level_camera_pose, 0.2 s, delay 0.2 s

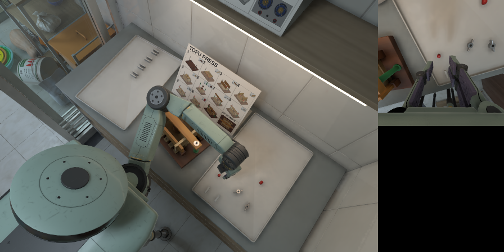R 166 1084 247, -1 100 1, 48 1 -88, 36. Base. Camera 1212, 1 92 39, 100 -1 0
R542771312499600501548501412036 B500500500

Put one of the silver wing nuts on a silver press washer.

R558784296500600500526500403036
